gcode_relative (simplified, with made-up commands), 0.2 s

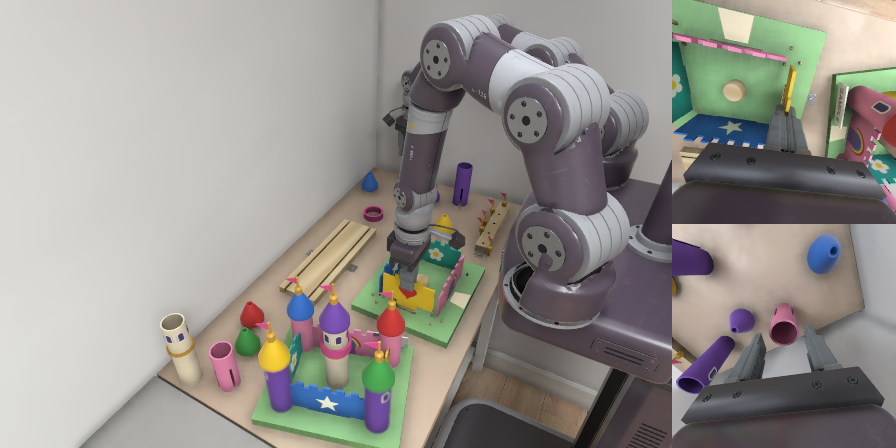R 535 -426 120, 0 0 -100, 95 -30 0, 55. L 325 62 98, -1 1 -100, 0 100 1, 3. Base. Camera 62 745 784, 44 -68 -59, -86 -52 -3

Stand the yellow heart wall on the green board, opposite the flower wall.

T1 G91 G1 X0.0 Y-0.5 Z-0.9 A0.0 B-0.4 C-0.3 S55.0
T2 G91 G1 X0.0 Y0.0 Z0.0 A0.0 B0.0 C0.0 S0.0
